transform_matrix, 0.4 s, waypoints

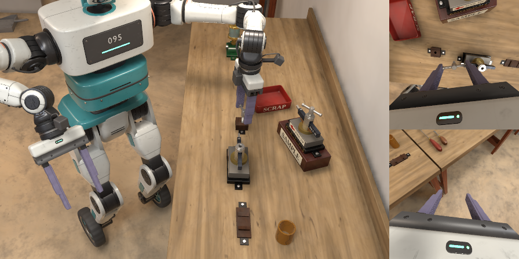R 519 -318 175, 59 0 -81, 0 -100 0, 75. L 500 246 145, -1 0 -100, 91 -41 0, 71. Base. Camera 1167 -468 979, -57 44 -69, 61 80 1
right matrix: 0.809 0.001 0.588 0.519 0.002 -1.000 -0.001 -0.318 0.588 0.002 -0.809 0.175; gripper: 0.075
left matrix: 0.408 0.913 -0.006 0.500 0.913 -0.408 -0.004 0.246 -0.006 -0.004 -1.000 0.145; gripper: 0.071
base: 0.000 0.000 0.000

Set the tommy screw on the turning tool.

right matrix: 0.808 -0.010 0.589 0.519 -0.011 -1.000 -0.002 -0.318 0.589 -0.005 -0.808 0.174
left matrix: 0.227 0.974 0.002 0.554 0.974 -0.227 -0.001 0.190 -0.001 0.002 -1.000 0.164; gripper: 0.061
base: 0.000 0.000 -0.001
